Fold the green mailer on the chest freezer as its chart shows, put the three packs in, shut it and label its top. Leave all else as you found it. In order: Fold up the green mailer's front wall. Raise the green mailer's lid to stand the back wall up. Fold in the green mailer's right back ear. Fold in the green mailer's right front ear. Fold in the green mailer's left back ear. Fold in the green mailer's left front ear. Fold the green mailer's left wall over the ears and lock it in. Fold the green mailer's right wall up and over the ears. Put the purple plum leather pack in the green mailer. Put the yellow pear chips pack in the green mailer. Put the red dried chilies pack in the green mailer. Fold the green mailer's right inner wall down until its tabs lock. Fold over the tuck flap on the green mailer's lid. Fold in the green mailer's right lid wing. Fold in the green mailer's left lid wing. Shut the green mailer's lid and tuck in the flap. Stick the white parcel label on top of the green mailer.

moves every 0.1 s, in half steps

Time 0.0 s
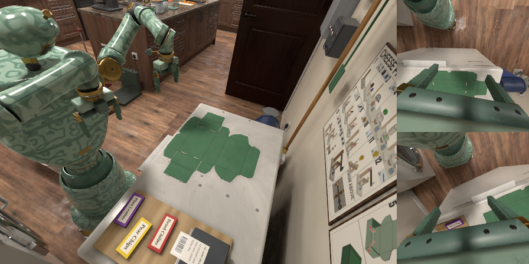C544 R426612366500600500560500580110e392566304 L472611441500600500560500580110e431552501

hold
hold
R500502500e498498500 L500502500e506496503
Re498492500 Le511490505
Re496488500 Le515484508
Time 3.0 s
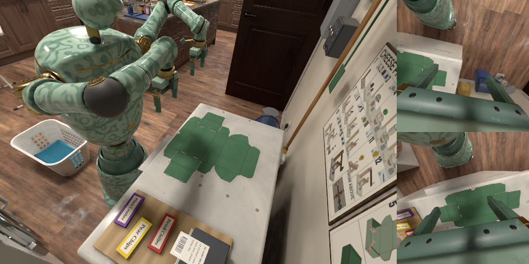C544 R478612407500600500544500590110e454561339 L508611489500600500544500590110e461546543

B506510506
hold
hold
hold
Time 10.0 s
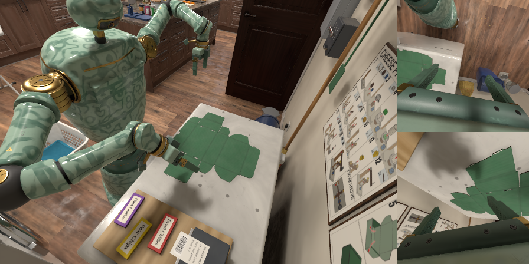C544 R501635347565575512443537573110e409590296 L511614490501600493548505588110e464551548

L529542460472524494500
L534548447467530493500
L538552430466536491500e549604506
L536554412465542487500e558614493
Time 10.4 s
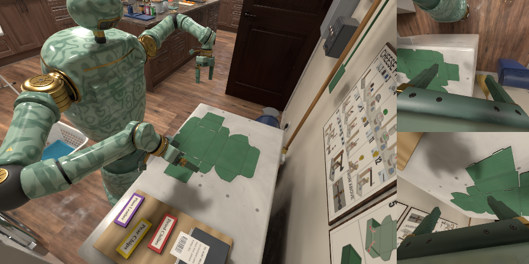C544 R501635347565575512443537573110e409590296 L519624479501596471566521572110e472570551

L531554394465546482500
L525550377465548480500e566606462
L515542366467550479500e568600446
L506532360469550475500e566584436
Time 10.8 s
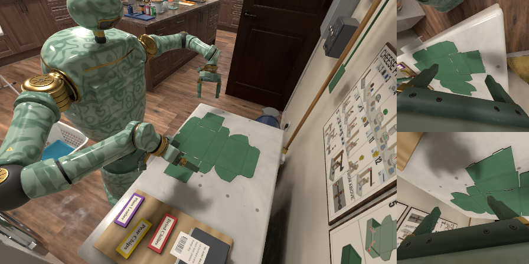C544 R501635347565575512443537573110e409590296 L525634454498585448589525538110e487594543

L495524360473548473500e559572430
L485514367475546473500e555558426
L480508382479540475500e547546429
L479504399483534478500e538534437
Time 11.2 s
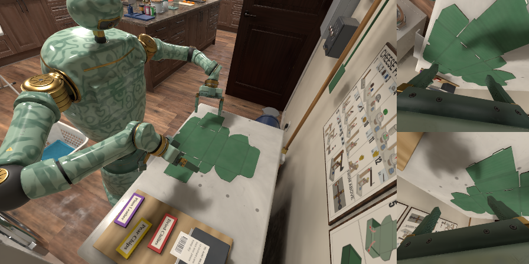C544 R501635347565575512443537573110e409590296 L523639426493575435599511502110e499607527

L479500420486528483500e528522448
L482498447490518488500e518512465
L490498473495510492500
hold
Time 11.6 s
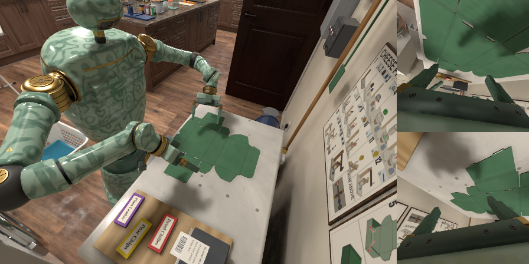C544 R501635347565575512443537573110e409590296 L519639413490571431599501487110e503610519

L499498498
hold
hold
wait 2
L499498503
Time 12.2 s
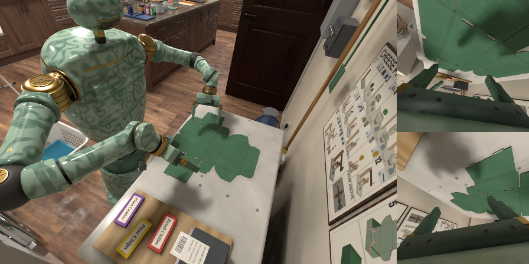C544 R501635347565575512443537573110e409590296 L519639413490571431599501487110e503611519

hold
hold
R489510545493494512494 L500514467504516499480
R478522591485488524488 L504530433508534497460
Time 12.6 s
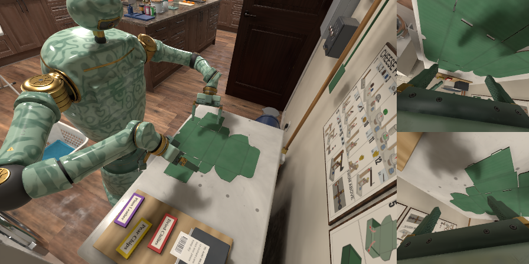C544 R500636351562577512440537571105e412590297 L519640411487572432598501482102e505612516

R476528609481484529500 L507538419509542496500
R473528608481484529494 L505534427509538496500
R470524608483486528500 L500518457507524496500
R470522608483486528494 L500504486
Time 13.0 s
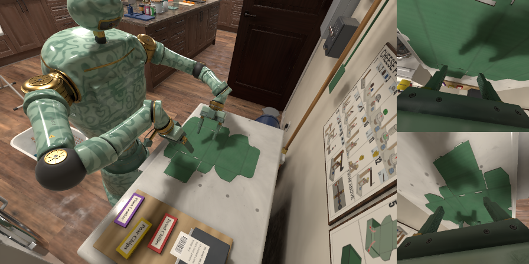C544 R495642374543590506426532559092e435586308 L521646396472576442590501457070e511615495

R471524610481484529500
R471524610481484529494
R470524608482484531500
R473520598484486527500
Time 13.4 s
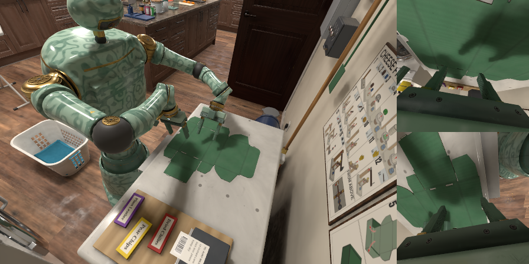C544 R490647394525597498415523548080e456580331 L521647396472577442590500457070e511615494

R484510563491492515500
R493502522
R497500499
hold
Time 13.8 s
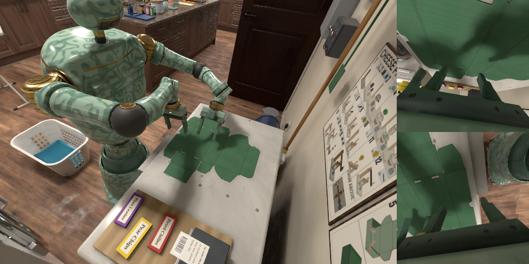C544 R487649405516598493411517542080e461579341 L521646396473577442590500457070e511615495

hold
Re498528494
Re497556492
Re496566493
